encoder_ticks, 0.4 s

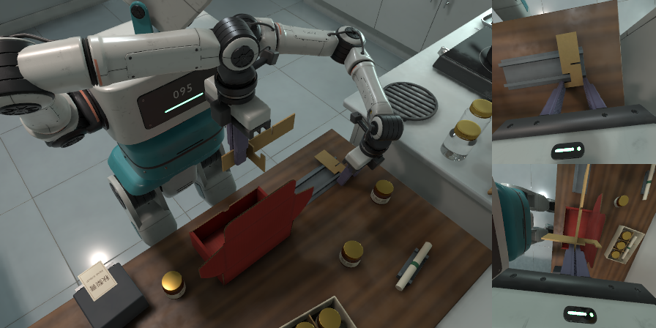R joints 144 11 -108 94 -37 84 -18, 341 2 344, 0 0 -100, 100 0 0, 2. L joints 60 64 -70 98 -97 96 -149, 393 372 20, -21 0 -98, 1 100 0, 45. Torso joints 348. Base. Camera 731 -290 928, -49 39 -78, 63 78 0
3688,2167,817,3123,1623,3004,1844,2,2733,2782,1256,3165,945,3135,357,45,348,0,0,2048

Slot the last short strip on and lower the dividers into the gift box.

3688,2167,817,3123,1623,3004,1845,0,2776,2806,1314,3166,1056,3187,332,37,348,0,0,2048
